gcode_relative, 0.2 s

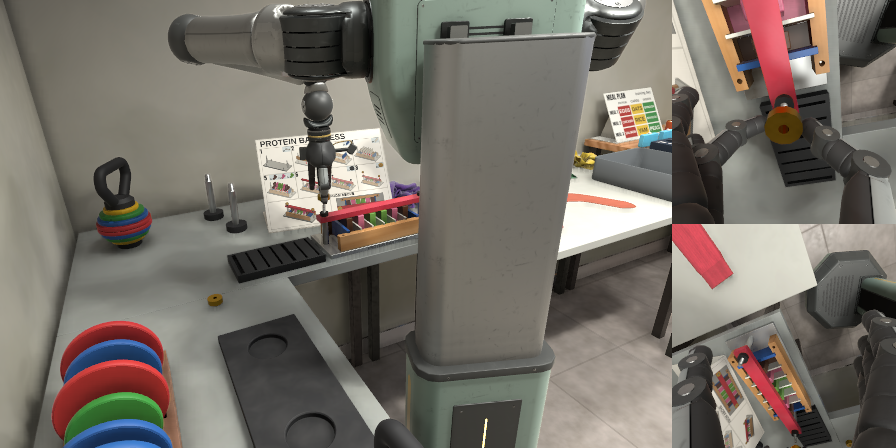R 420 -181 260, 0 0 -100, -100 -2 0, 126, tips 0 -76 145, 23 74 147, 0 74 147, -23 74 147. L 412 226 159, 0 -1 -100, -100 -6 0, 28, tips 0 24 144, 23 -79 144, 0 -22 146, -23 -83 144. Base. Camera -701 268 548, 92 -6 -39, -8 -100 -4

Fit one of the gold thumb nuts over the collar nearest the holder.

T1 G91 G1 X0.0 Y0.0 Z0.0 A0.0 B0.0 C0.0 S126.0
T2 G91 G1 X-0.7 Y1.0 Z-2.9 A0.0 B-0.2 C0.1 S13.2
